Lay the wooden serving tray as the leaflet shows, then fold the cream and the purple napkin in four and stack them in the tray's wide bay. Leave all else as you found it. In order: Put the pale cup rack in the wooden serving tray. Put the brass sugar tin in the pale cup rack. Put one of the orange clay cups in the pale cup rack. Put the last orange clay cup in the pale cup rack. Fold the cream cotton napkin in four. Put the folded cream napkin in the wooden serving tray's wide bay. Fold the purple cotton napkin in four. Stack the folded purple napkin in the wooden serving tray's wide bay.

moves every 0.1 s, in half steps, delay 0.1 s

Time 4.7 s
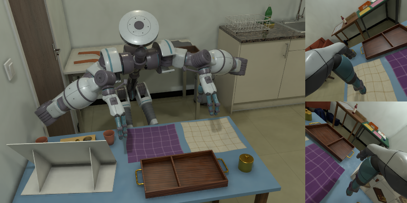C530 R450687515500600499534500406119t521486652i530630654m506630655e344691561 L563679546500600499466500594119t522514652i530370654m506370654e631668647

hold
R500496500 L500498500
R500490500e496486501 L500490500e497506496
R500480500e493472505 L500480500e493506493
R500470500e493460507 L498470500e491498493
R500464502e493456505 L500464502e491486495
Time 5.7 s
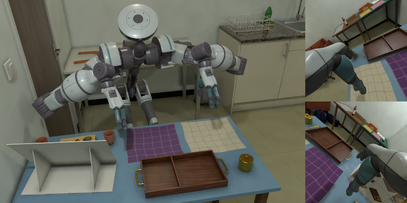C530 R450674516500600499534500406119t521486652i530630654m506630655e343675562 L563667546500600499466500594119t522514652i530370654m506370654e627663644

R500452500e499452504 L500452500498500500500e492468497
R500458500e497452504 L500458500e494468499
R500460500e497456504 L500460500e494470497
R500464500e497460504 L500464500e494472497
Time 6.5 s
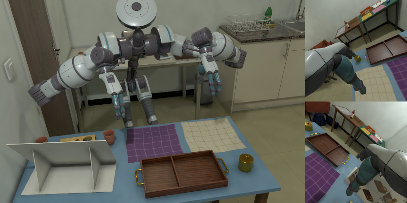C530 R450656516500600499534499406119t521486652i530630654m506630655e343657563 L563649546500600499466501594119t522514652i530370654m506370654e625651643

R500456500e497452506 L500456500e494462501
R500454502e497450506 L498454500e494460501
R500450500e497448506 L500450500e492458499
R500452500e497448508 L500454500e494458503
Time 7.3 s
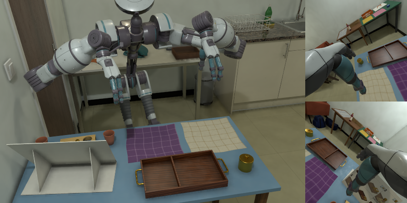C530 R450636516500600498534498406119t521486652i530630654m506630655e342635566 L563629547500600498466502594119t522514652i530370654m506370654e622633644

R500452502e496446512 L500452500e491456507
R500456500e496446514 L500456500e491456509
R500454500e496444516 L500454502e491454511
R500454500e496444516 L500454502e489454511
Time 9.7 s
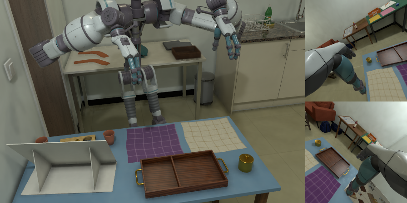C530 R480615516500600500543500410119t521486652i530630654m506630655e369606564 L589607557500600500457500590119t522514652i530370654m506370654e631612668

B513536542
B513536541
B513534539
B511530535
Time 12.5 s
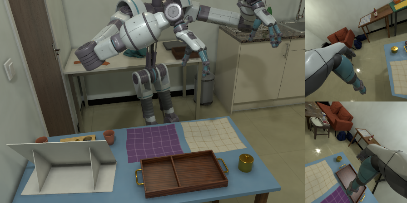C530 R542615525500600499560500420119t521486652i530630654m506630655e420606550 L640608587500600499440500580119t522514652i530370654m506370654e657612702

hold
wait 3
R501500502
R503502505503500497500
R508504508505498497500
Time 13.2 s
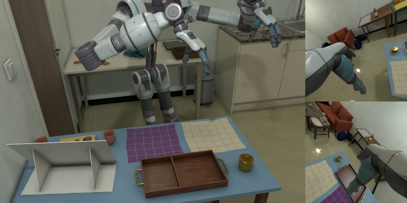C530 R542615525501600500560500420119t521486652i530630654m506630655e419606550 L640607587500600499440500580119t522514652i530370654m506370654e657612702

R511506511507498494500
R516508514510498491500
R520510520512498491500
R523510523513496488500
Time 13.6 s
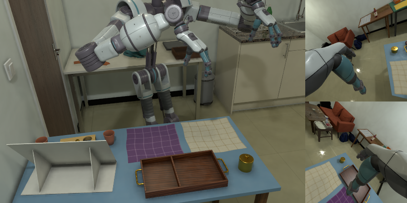C530 R545616528505600506561501421119t521486652i530630654m506630655e420607551 L640608587500600499440500580119t522514652i530370654m506370654e657612702

R524510527517496485500
R527510530521496484500
R528508534523496484500
R531506537524496481500e503532505
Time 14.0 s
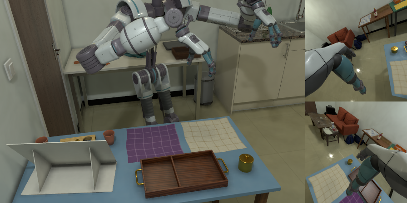C530 R550618534514597518564505423119t521486652i530630654m506630655e420610551 L640607587500600499440500580119t522514652i530370654m506370654e657612702

R533504539527498478500
R534502541529498478500
R532496543533498475500
R531494546536500474500
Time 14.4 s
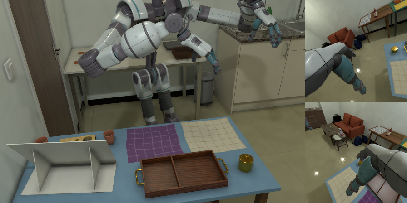C530 R558618543527589536567510426119t521486652i530630654m506630655e421617552 L640607587500600499440501580119t522514652i530370654m506370654e657612702

R528488544538500473500
R528482544542500472500
R527476540544502472500
R524470535548504471500e499550519 L500500500
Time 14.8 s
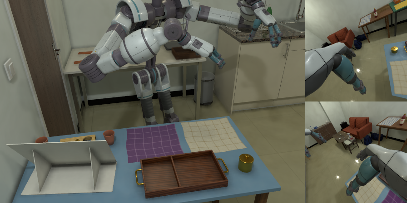C530 R565613555545565561570518430119t521486652i530630654m506630655e420626555 L640607587500600499440500580119t522514652i530370654m506370654e657612702

R518464528550506470500
R514460523554506469500
R508454514556506468500
R503452503560508469500
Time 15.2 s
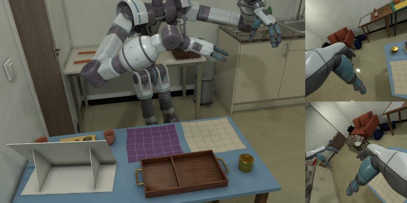C530 R569603560557528577572528436119t521486652i530630654m506630655e419636560 L640607587500600499440500580119t522514652i530370654m506370654e657612702

R495450489562510469500e488550532
R488446478568510467500e487550535
R478438471577510469500
R468434465589506470500
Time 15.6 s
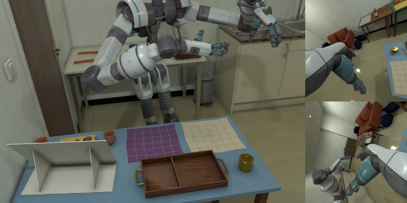C530 R567589557563478574575540448119t521486652i530630654m506630655e417646567 L640607587500600499440500580119t522514652i530370654m506370654e657612702

R457432456596500470500e493560543
R449442441599498469500e492558546
R439454425602496471500e490556548
R431472413606492470500e491558552
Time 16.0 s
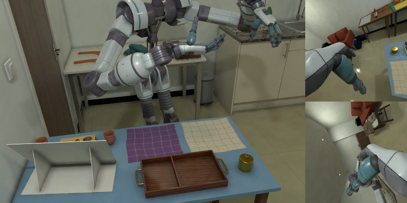C530 R556575544553425539585550480119t521486652i530630654m506630655e414657575 L640607587500600499440500580119t522514652i530370654m506370654e657612702

R422486403605490468500e490556555
R418508396605490468500
R413528393605488468500
R410550396605486466500
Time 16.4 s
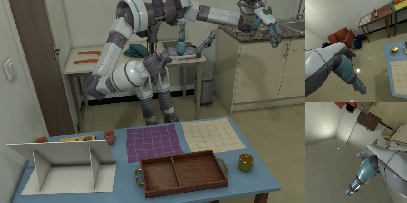C530 R539574520534409478593530519119t521486652i530630654m506630655e411667586 L640607587500600499440500580119t522514652i530370654m506370654e657612702

R407568399604486462500e483548567
R407588407603486460500
R407602417601484460500
R407614430600484457500
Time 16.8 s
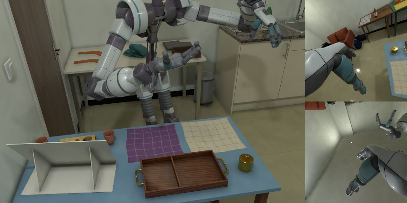C530 R519592498520440423592484536119t521486652i530630654m506630654e406675600 L640607587500600499440500580119t522514652i530370654m506370654e657612702

R408622444598486455500
R412630459595486454500
R415632475593488452500
R413632490589490453500e476524581
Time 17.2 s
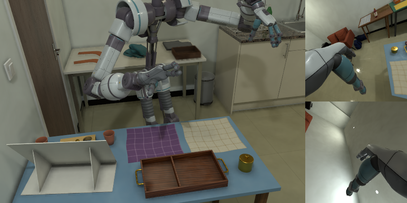C530 R501621488519496402576437518119t521486652i530630654m506630655e400681615 L640607587500600499440500580119t522514652i530370654m506370654e657612702

R407628500581496462500e469516579
R395618503570504477500
R384608506561512490500
R379596512555516496500e456490561
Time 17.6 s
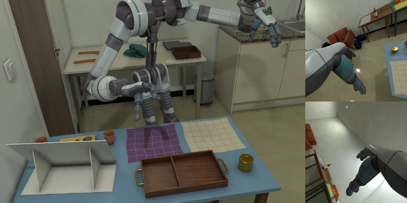C530 R484645488523537410562423484119t521486652i530630654m506630655e394682627 L640608587500600499440500580119t522514652i530370654m506370654e657612702

R379588518553518496500e458486559
R380580524549520497500e457482555
R382572530547522496500e458480553
R383566535545524496500e460478550
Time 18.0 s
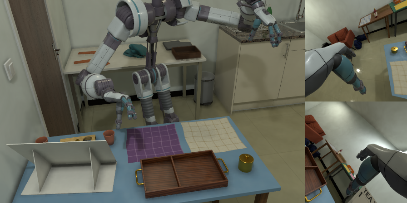C530 R456666494514569429554435447119t521486652i530630654m506630655e381677642 L640607587500600499440500580119t522514652i530370654m506370654e657612702

R387554541543524497500e462476550
R392546544540524495500e462472545
R396542546538524496500e463470541
R401534547534524497500e465470540
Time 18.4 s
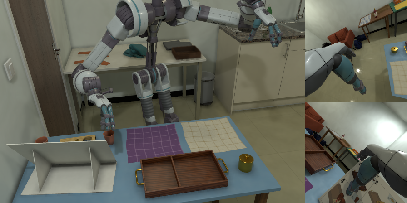C530 R435676502508585448543450425119t521486652i530630654m506630655e375673649 L640607587500600499440501580119t522514652i530370654m506370654e657612702

R407524546532524498500e468470535
R413520546531522498500e469468531
R419516546529522499500e470468529
R423512545527522499500e472470528
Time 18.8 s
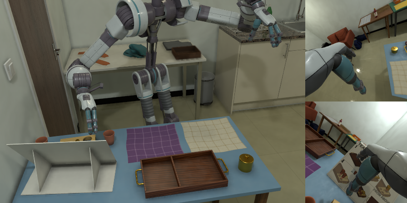C530 R416682513504594467528468410119t521486652i530630654m506630655e368666657 L640607587500600499440500580119t522514652i530370654m506370654e657612702

R431506543523522500500e475470523
R437504542521520501500e477470521
R442500538518520499500e477470523
R448498537518518499500e479472520
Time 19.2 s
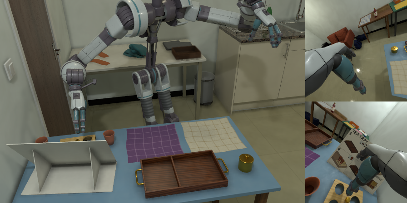C530 R401684523501599484512484402119t521486652i530630654m506630654e362659665 L640607587500600499440500580119t522514652i530370654m506370654e657612702

R453498533516516500500e482476517
R459498532515514500500e487480512
R464496526513512501500e487478512
R469494523511512501500e488482509
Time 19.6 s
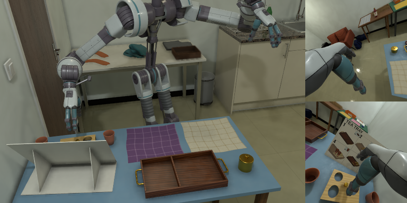C530 R392683530501600494502494400119t521486652i530630654m506630654e359655668 L640607587500600499440501580119t522514652i530370654m506370654e657612702

R474496519509510502500e489482505
R479496516506508500500e491486506
R485498512504506501500
R490498509
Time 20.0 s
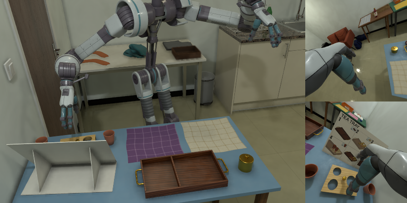C530 R387683534500600499496499400119t521486652i530630654m506630654e357652670 L640607587500600499440501580119t522514652i530370654m506370654e657612702

R495500505502502501500
hold
hold
hold
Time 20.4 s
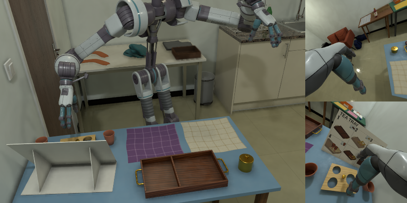C530 R386683535500600500495500400119t521486652i530630654m506630654e357652670 L640607587500600499440500580119t522514652i530370654m506370654e657612702

R500512500500506500500t500501500i500499500m500499500
R500528500500512500500t500504501i500496501m500496500
R500550500500522500500t500507501i500493501m500492500
R500564500500530500500t500509501i500491501m500490500
R502572499500534500500t500510500i500490500m500489500
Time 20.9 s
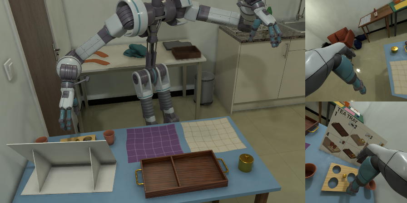C530 R386690535500600500483500401111t522492653i530623655m506624654e361658670 L640607587500600499440500580119t522514652i530370654m506370654e657612702

R500572500500532500500t500510500i500490500m500489500e536546503
R500556500500526500500t500511500i500490500m500489500e529536500
R501538502500518500500t500511500i500490500m500489500e521526503
R502516499t500511500i500489500m500489500e512512497
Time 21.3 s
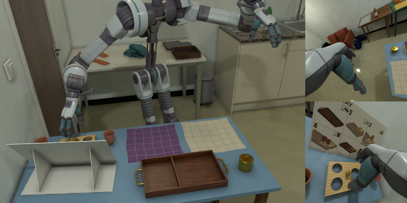C530 R386703535501600500463501407085t522505653i530610655m506610654e367666671 L640608587500600500440500580119t522514652i530370654m506370654e657612702

Rt500511500i500490500m500489500
Rt500511500i500489500m500489500
Rt500510500i500489500m500489500
Rt500509500i500495500m500495500
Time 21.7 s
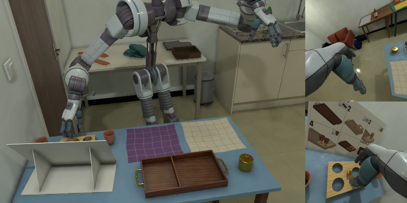C530 R386704535501600500461501408057t522519653i530597655m506596655e368666671 L640608587500600500440500580119t522514652i530370654m506370654e657612702

Rt500502500i500495500m500496500
Rt500502500m500498500
Rt500499500m500499500
Rt500507499i500495499m500497499
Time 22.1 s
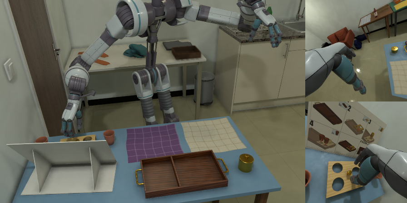C530 R386704535501600500461501408046t522524653i530590655m506591654e368666671 L640607587500600499440500580119t522514652i530370654m506370654e657612702

Rt500502500i500500499m500499500
Ri500501500
hold
hold
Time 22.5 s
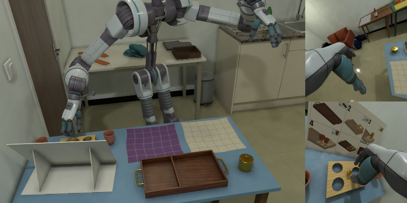C530 R386704535501600500461501408044t522526653i530590655m506590654e368666671 L640607587500600499440500580119t522514652i530370654m506370654e657612702

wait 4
R503512495
R504524491
R504536491500502500500
R502542493
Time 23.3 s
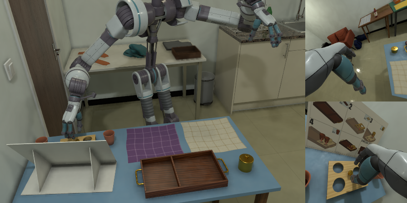C530 R387708533501600500461501408044t522526653i530590655m506590654e369667670 L640607587500600499440500580119t522514652i530370654m506370654e657612702

R501546498
R502542499
R500534500
R500524500
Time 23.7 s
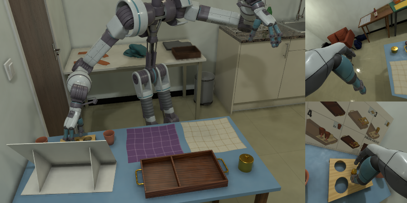C530 R387716533501600500461501408044t522526653i530590655m506590654e371670670 L640607587500600499440500580119t522514652i530370654m506370654e657612702

R500514500
hold
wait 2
Rt500503500i500496500m500497500
Rt500505500i500495500m500495500
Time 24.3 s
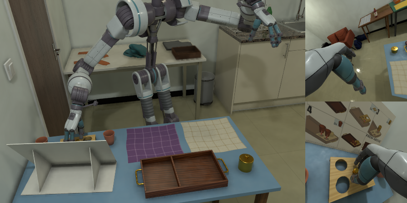C530 R387719533501600500461500408043t522526653i530590655m506590654e372671671 L640607587500600499440500580119t522514652i530370654m506370654e657612702

Ri500495500m500495500
Rt500504500i500495500m500495500
Rt500504500i500495500m500495500
Rt500504500i500494500m500495500
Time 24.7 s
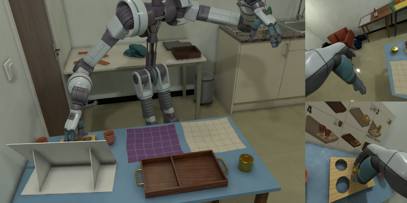C530 R387718533501600500461500408032t522531653i530583655m506584654e372671671 L640607587500600499440500580119t522514652i530370654m506370654e657612702

Rt500504500i500494500m500495500
Rt499504500i500494500m500495500
Rt499504500i500494500m500495500
Rt500504500i500494500m500495500
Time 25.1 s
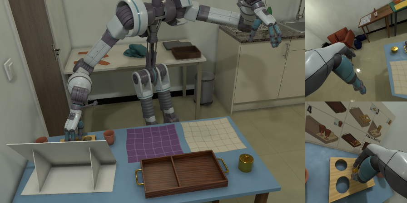C530 R387718533501600500461500408020t521536653i530576655m506577655e372671671 L640607587500600499440500580119t522514652i530370654m506370654e657612702

Rt500505500i500494500m500495500
Rt500500499i500499500m500495500
Ri500500499m500495500
Rt500503500i500496499m500500499
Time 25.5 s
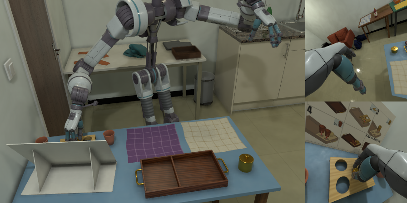C530 R387718533501600500461500408015t521537654i530573656m506572655e372671671 L640607587500600499440500580119t522514652i530370654m506370654e657612702

Rt501511498i500491498m500499499
Rt502516496i500489497m500498498
hold
Rm500496498
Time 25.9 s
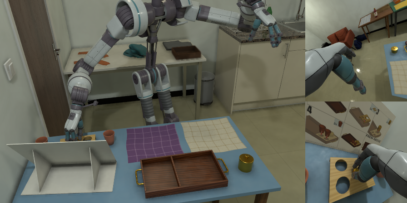C530 R387719533501600500461500408012t521539653i530571655m506571654e372671671 L640607587500600499440500580119t522514652i530370654m506370654e657612702

Ri499490497
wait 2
R500484500
R502462499e485486498
R509432495500496500500t502514497i499489496e473474491
R521410494500490500500
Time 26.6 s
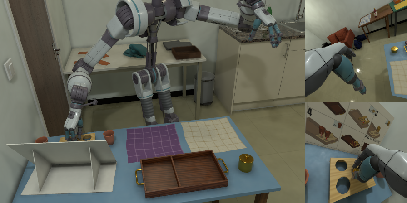C530 R387714533501600500461500408012t521539653i530571655m506571654e370668670 L640607587500600499440500580119t522514652i530370654m506370654e657612702

R542404489501482502500t502516496i499488496
R564414485500476500500t502518495i500487495m501495498
R580428481500470500500t502519494
R590438480502466499500
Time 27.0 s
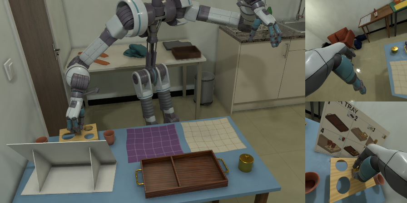C530 R397695531500600499474499404011t521539653i530571655m506571654e365663662 L640607587500600499440501580119t522514652i530370654m506370654e657612702

R598448480502466499500
R602458479501466498500e484472434
R604468478499464498500
R605474476499464498500
